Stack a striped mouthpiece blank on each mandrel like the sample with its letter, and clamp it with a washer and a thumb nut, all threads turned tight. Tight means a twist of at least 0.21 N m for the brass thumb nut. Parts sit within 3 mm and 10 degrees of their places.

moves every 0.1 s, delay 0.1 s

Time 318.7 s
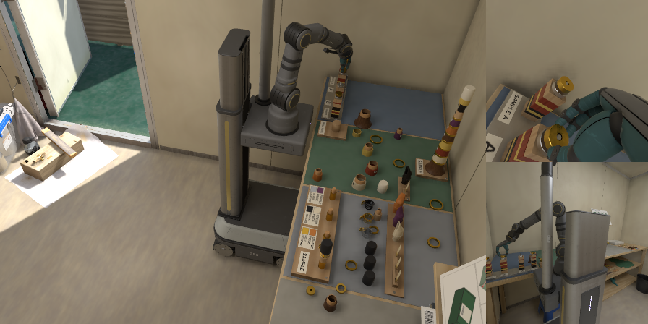C545 R619794708500600500558500581020t511522604i521555606m504554605e552715639

R500500500500517500500
R500500500500517501500
R500500500500517501500
R500500499500517500500
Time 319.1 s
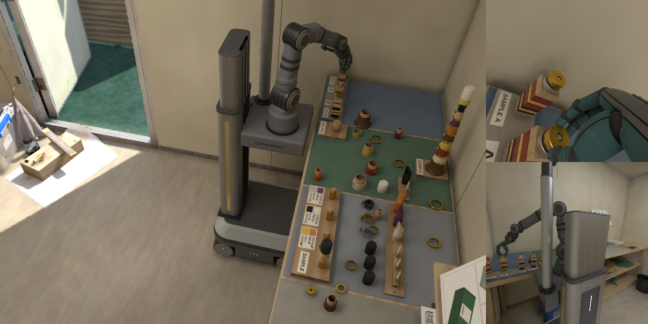C545 R619794708500600500574500568020t509522604i521555606m504554605e550715639

R501500499500517500500t509530488i497483494
R501500499500517500500
R501499499500517500500t512530488m500485494
R501499498500514500500
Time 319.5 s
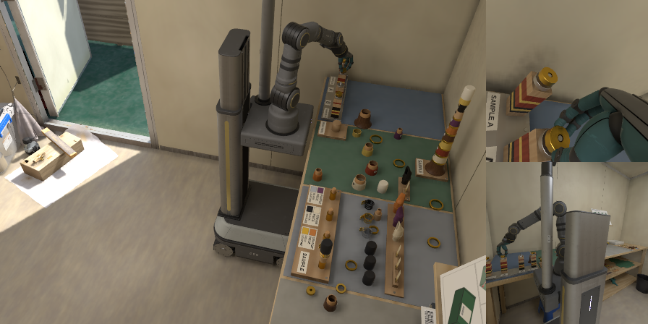C545 R619794708500600500586500551019t505523604i521553606m505555605e550715639

R501499498500510500500t515530488m499484493
R501500498500507500500
R500499499500498500500t518530488i496484494
R500499499
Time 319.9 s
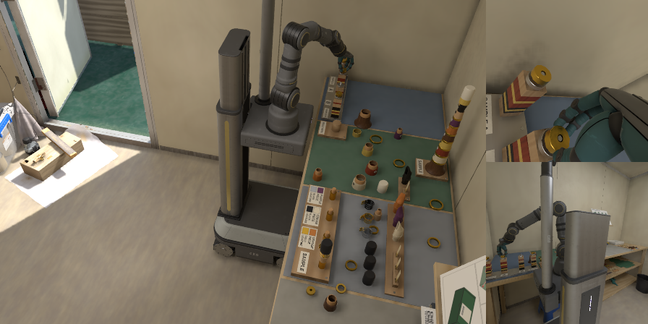C545 R619795708500600500591500541019t504523604i522553606m504555605e550715640

hold
Rt518531487i495483493m501486493
hold
Rt512519494i497489496m500491496
Rt502503500i499498500m499498500
Rt499499500i500501500m499501500
